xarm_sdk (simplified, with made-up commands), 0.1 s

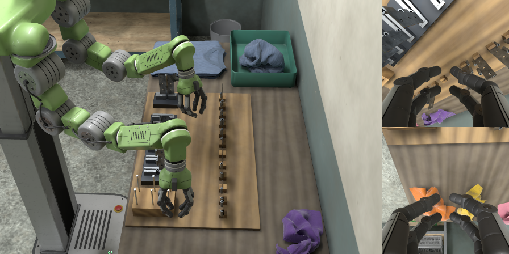R 508 -489 218, 0 -26 -97, 100 1 0, 13, tips 18 -15 146, 18 14 147, -18 15 147, -18 -14 147. L 542 -11 193, 17 -18 -97, 68 73 -1, 14, tips 18 15 147, 18 -15 147, -18 -15 146, -18 15 147. Base. Camera 611 -1375 1369, -4 73 -68, 100 5 -2
right.set_servo_cartesian([507.8, -489.1, 218.0, -179.8, 14.9, 90.4])
right.set_gripper_position(91)
right.move_thumb(18.4, -14.9, 146.2)
right.move_index(18.4, 14.5, 146.6)
right.move_middle(-18.4, 14.7, 146.6)
right.move_ring(-18.4, -14.3, 146.7)
left.set_servo_cartesian([542.3, -11.0, 192.8, -179.4, 14.3, 137.0])
left.set_gripper_position(93)
left.move_thumb(18.4, 15.1, 146.8)
left.move_index(18.4, -14.7, 146.9)
left.move_middle(-18.4, -14.5, 146.1)
left.move_ring(-18.4, 15.1, 147.0)
base.move(0.0, 0.0, 0.0)

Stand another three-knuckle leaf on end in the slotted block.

right.set_servo_cartesian([507.8, -489.2, 217.9, -179.8, 14.9, 90.4])
right.set_gripper_position(90)
right.move_thumb(18.4, -14.3, 146.2)
right.move_index(18.4, 14.2, 146.6)
right.move_middle(-18.4, 14.1, 146.7)
right.move_ring(-18.4, -14.1, 146.8)
left.set_servo_cartesian([577.5, -13.7, 189.1, -179.7, 14.9, 121.9])
left.set_gripper_position(89)
left.move_index(18.4, -14.5, 146.9)
left.move_middle(-18.4, -14.6, 146.1)
left.move_ring(-18.4, 15.0, 147.1)
base.move(0.0, 0.1, 0.0)
